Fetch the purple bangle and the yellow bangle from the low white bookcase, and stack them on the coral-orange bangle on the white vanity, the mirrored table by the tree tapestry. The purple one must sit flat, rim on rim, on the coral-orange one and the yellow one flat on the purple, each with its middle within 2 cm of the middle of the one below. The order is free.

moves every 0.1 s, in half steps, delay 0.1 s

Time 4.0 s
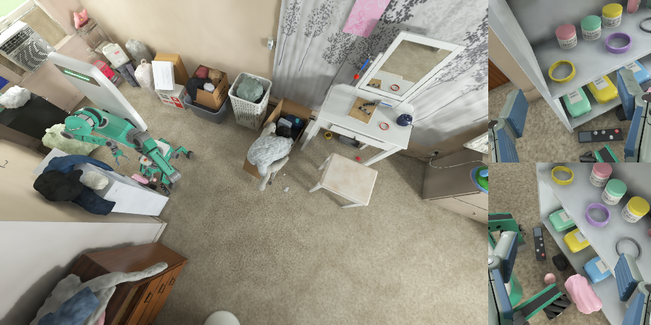C570 R166896390529558424406501465094e074831444 L234901355439544434426500568088e328844344

R478514491484538498500
R478512491486538500496
R476512492486538500500
R477510494489534500500
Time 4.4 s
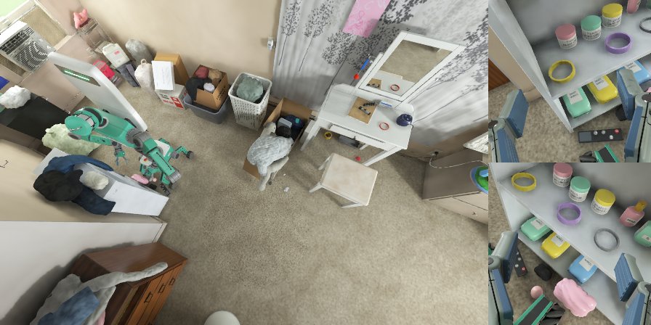C570 R160899388504549413400500495090e080840447 L234901355439544434426500568088e328844344

R480508494490530498500
R483506494492526500500
R490504498493518501500
R494498500
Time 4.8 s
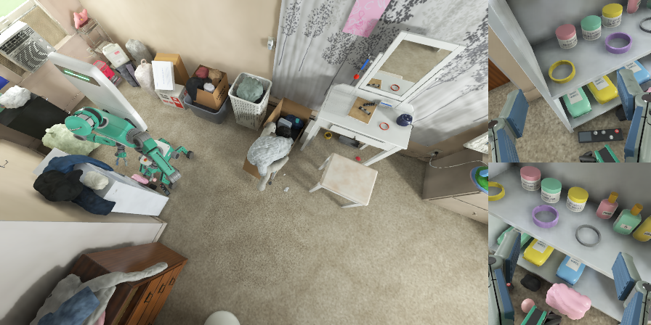C570 R158901387491544411400500510090e085846448 L234901355439544434426500568088e328844344

R499498501
R500498500500502500500
hold
hold
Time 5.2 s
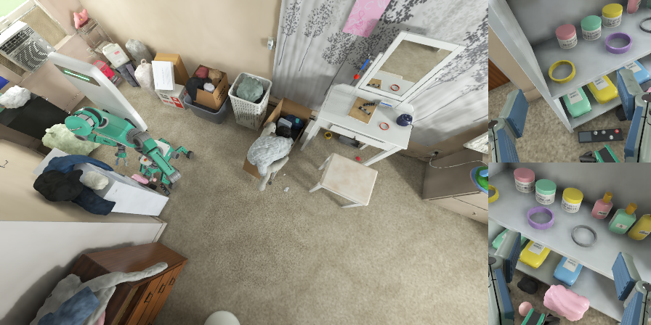C570 R157901387490544411401500511090e085847448 L234901355439544434426500568088e328844344

hold
hold
R501496501 L501496501
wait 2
R503500497
R510518476504498499500
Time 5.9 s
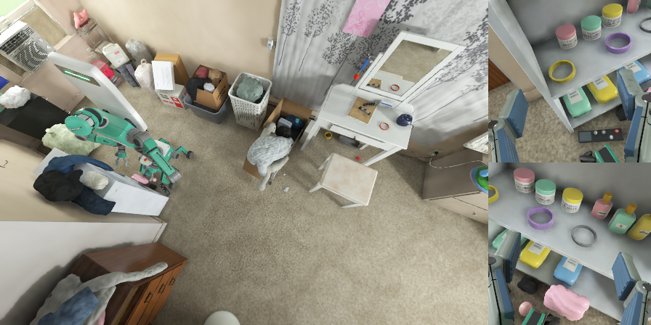C570 R158901387490544411401500511090e085847448 L234901355439544434426500568088e328844344

R522540451508496500500
R532554433511494500500
R537562426513494499500e539524446
R537564423514494497500e542522446
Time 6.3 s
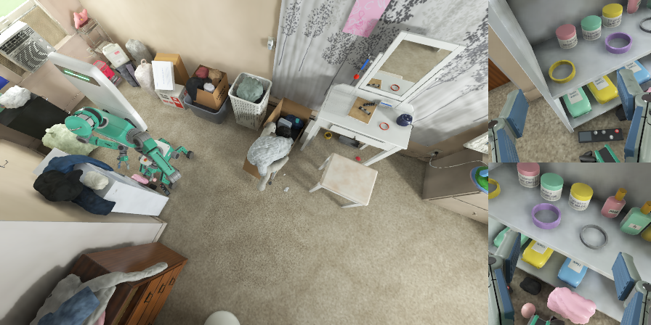C570 R163910376492549413400500508090e092851438 L234901355439544434426500568088e328844344

R534562423514494497500
R527558416513496499500
R519552413513496499500
R509542411511498500500
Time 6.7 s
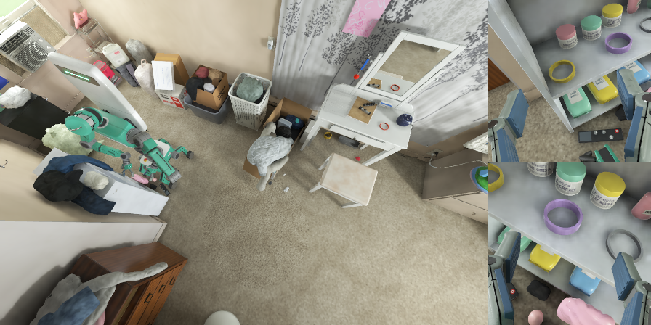C570 R169924359495556418400500505090e101855425 L234901355439544434426500568088e328844344

R502532415508498500500
R497524428507500499500
R497516442504500499500
R499508467
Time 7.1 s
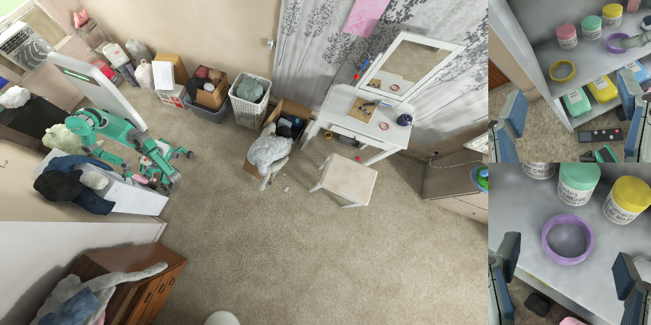C570 R169931342496561421400500505090e107854416 L234901355439544434426500568088e328844344

R499500490
hold
hold
hold
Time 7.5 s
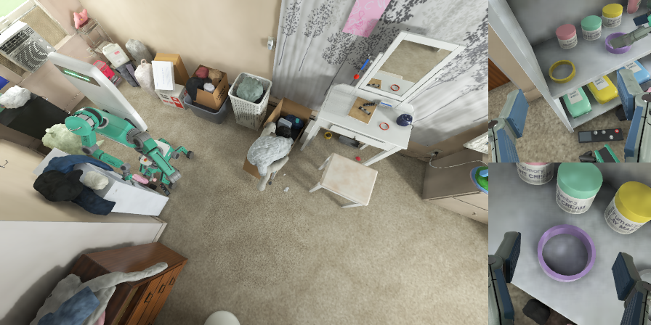C570 R169932339496561421400500505090e107854415 L234901355439544434426500568088e328844344

hold
R499510490
R498522480
R498526477
R499524484
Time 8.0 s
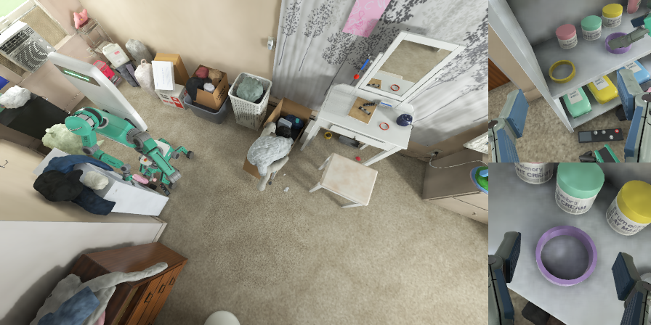C570 R169935336496561421400500505090e110855413 L234901355439544434426500568088e328844344

R500522489
R499520493
R500514497
R500510500
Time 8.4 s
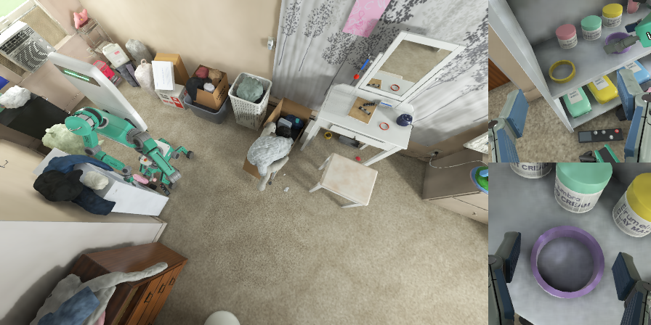C570 R169940334496561421400500505090e114856413 L234901355439544434426500568088e328844344

hold
hold
hold
R499498501501500499470
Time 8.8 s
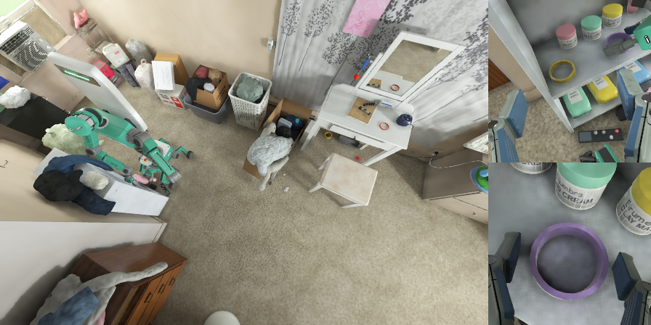C570 R169941334496561421400500505090e114857413 L234901355439544434426500568088e328844344

hold
R499498501500500500500
hold
hold
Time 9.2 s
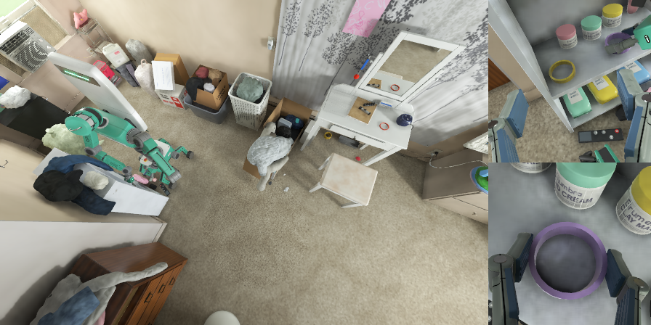C570 R169941334497562421400500505071e114856413 L234901355439544434426500568088e328844344

R500498500
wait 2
R498468513 L480514486501488499500
R497440531 L460534467504478496500
R489436558496500501500e446486536 L444548457507470496500
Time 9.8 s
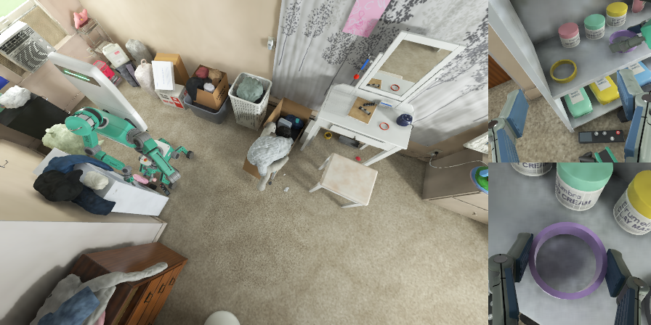C570 R169936336497562422400500505071e109854414 L230904352445546430421500562088e323847344

R484450579493498501500e447494554 L441554454509466494500
R481462596492498500500 L439556451509466494500
R478468599492498500500 L440556449509466494500
R471468600492498500500 L441554451510466496500
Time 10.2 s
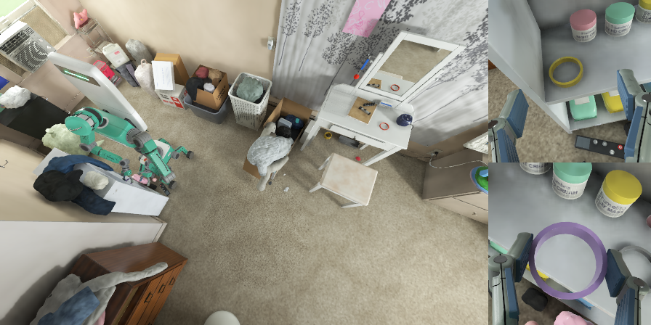C570 R165927355498559419400500503071e098853426 L217917341465551422409499541088e306857347

R463464594493498501500 L444552454510464496500
R452458585496496501500 L451546458509464497500
R445452575497494500500 L464536463507466499500
R444452565497494500500 L481524471506466497500e444520529
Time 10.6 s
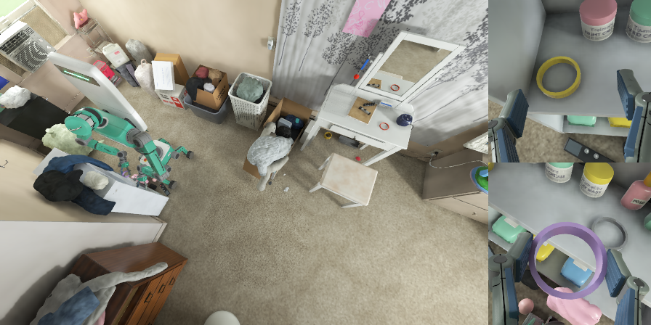C570 R156919373500556417400500500071e086846439 L207927332486556418401499516088e288863352

R448456561499494501500 L493514476504464499500
R457462553499494501500 L502508482503464500500
R467468540 L505506482503466503500
R481482524500498500500 L507506485504466501500
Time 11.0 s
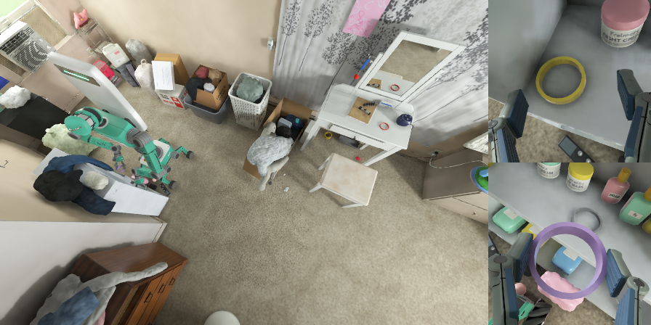C570 R146912384503556417400500496071e077836449 L206930327508559419400500490088e279866357

R494490508 L506504483503464500500
L503506483503464500500
L506506483501466501500
L507504485501468501500
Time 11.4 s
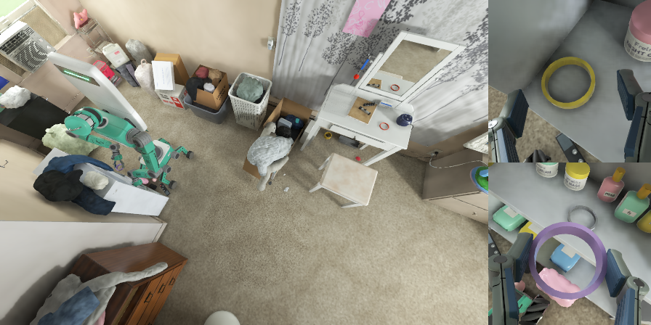C570 R145911385503556417400500496071e076835450 L207932323528560425406500465088e271866360

L504502487501470501500
L503502489501474501500
L503502492501480501500
L503500494500488500500
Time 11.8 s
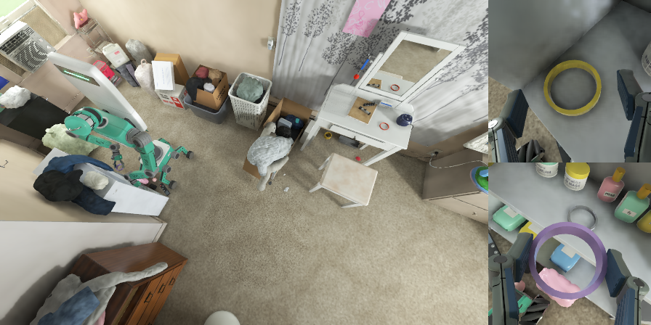C570 R145911385503556417400500496071e076835450 L208933321541561432415500448088e263866362

hold
hold
hold
L507506490501502501500
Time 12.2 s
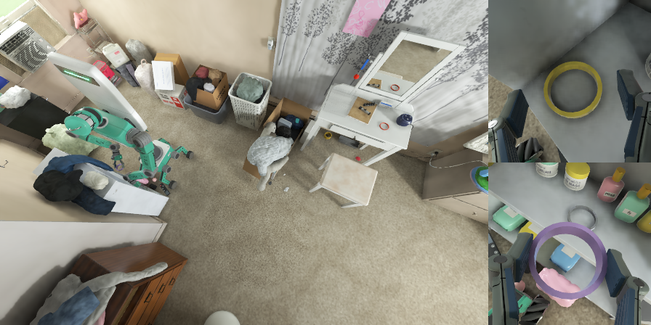C570 R145911385503556417400500496071e076835450 L208933321543561433416500446088e262865362

L512516480
L515520478
R500498500 L510520485
L507520490
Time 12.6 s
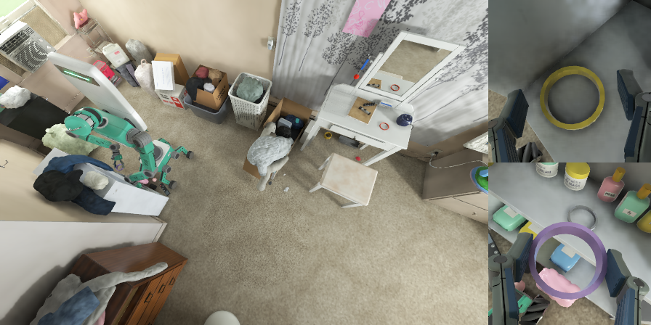C570 R145911385503556417400500496071e076835450 L210937317542561433415500447088e263865361

L506518494
L503512497
L503508500
L503504500
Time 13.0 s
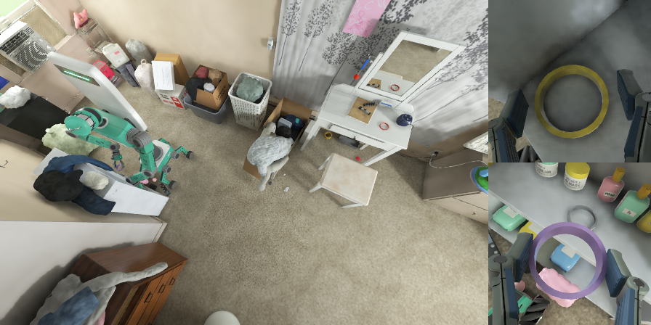C570 R145911385503556417400500496071e076835450 L211941316542561433415500447088e261865362

L503500500
hold
L500496500501500499472
hold
L500498500
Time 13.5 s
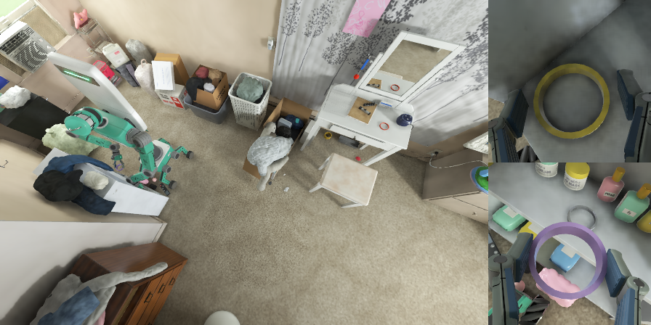C570 R145911385503556417400500496071e076835450 L211941316542562433415501447088e261865362

hold
hold
hold
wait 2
L494468514499504501500
